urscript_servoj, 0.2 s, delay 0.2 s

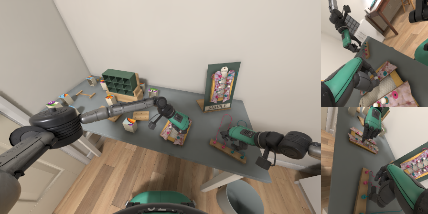R joints 74 102 -104 129 62 -22 2, 350 -327 49, 9 -7 -99, 82 57 3, 7, tips 17 31 107, 18 63 107, 6 43 74, -10 40 66, -21 39 59. L joints 69 19 -87 82 100 -52 -73, 424 -107 33, 15 -16 -97, 48 87 -7, 1, tips 15 -35 124, 16 -58 125, 7 -45 62, -10 -43 56, -22 -42 50. Torso joints 282. Base. Head 0 41. Camera 121 0 538, 69 0 -72, 0 -100 0
servoj([1.2916, 1.7786, -1.8127, 2.2594, 1.0786, -0.3864, 0.0287]) # right
rq_move(237) # right
set_thumb([0.017, 0.031, 0.107]) # right
set_index([0.018, 0.063, 0.107]) # right
set_middle([0.006, 0.043, 0.074]) # right
set_ring([-0.010, 0.040, 0.066]) # right
set_little([-0.021, 0.039, 0.059]) # right
servoj([1.2049, 0.3295, -1.5138, 1.4322, 1.7454, -0.9023, -1.2664]) # left
rq_move(251) # left
set_thumb([0.015, -0.035, 0.124]) # left
set_index([0.016, -0.058, 0.125]) # left
set_middle([0.007, -0.045, 0.062]) # left
set_ring([-0.010, -0.043, 0.056]) # left
set_little([-0.022, -0.042, 0.050]) # left
set_torso([0.282])
set_base([0.000, 0.000, 0.0000])
set_head([-0.0001, 0.7201])

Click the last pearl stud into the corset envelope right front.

rq_move(236) # right
set_thumb([0.017, 0.031, 0.106]) # right
set_index([0.018, 0.063, 0.108]) # right
set_ring([-0.010, 0.040, 0.065]) # right
set_little([-0.021, 0.039, 0.060]) # right
servoj([1.2035, 0.3291, -1.5146, 1.4308, 1.7452, -0.9020, -1.2676]) # left
rq_move(239) # left
set_thumb([0.015, -0.033, 0.124]) # left
set_index([0.016, -0.061, 0.125]) # left
set_little([-0.021, -0.042, 0.051]) # left
set_base([0.000, 0.000, -0.0001])
